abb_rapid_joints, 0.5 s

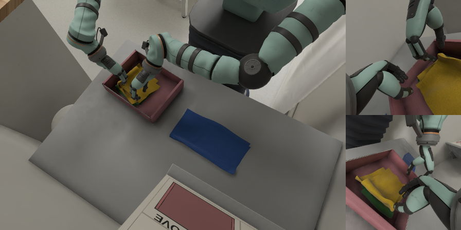R joints 34 56 -39 89 118 -78 -44, 443 -250 877, 0 0 -100, 6 100 0, 23, tips 12 22 104, 18 57 105, 3 57 105. L joints 70 3 -83 77 48 -91 117, 451 -145 880, 10 -1 -99, -98 15 -10, 21, tips 12 -22 104, 18 -56 105, 4 -56 105. Torso joints 315. Base. Camera 674 181 1598, -28 -23 -93, -57 82 -3
T_ROB_R: MoveAbsJ [34.0,55.9,-38.9,89.0,118.4,-78.0,-44.2], vmax, fine, tool0;
T_ROB_R: g_MoveTo 22.7;
T_ROB_R: Set_thumb [12.2,21.7,104.4];
T_ROB_R: Set_index [17.7,57.0,105.4];
T_ROB_R: Set_middle [3.1,56.9,105.4];
T_ROB_L: MoveAbsJ [69.9,2.6,-82.7,76.8,48.1,-91.0,117.2], vmax, fine, tool0;
T_ROB_L: g_MoveTo 21.4;
T_ROB_L: Set_thumb [12.3,-22.4,104.2];
T_ROB_L: Set_index [17.9,-56.3,105.2];
T_ROB_L: Set_middle [3.5,-56.5,105.2];
Set_torso [315.1];
Set_base [0.0,0.0,0.0];

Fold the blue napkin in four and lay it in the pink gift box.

T_ROB_R: MoveAbsJ [35.2,57.1,-38.9,91.0,119.4,-78.8,-41.7], vmax, fine, tool0;
T_ROB_R: g_MoveTo 22.9;
T_ROB_R: Set_thumb [12.4,21.4,104.5];
T_ROB_R: Set_index [17.7,57.6,105.4];
T_ROB_R: Set_middle [3.1,57.7,105.4];
T_ROB_L: MoveAbsJ [70.0,5.0,-81.0,81.9,50.3,-95.4,118.3], vmax, fine, tool0;
T_ROB_L: g_MoveTo 23.8;
T_ROB_L: Set_thumb [12.4,-21.1,104.2];
T_ROB_L: Set_index [17.9,-57.5,105.2];
T_ROB_L: Set_middle [3.5,-57.6,105.2];
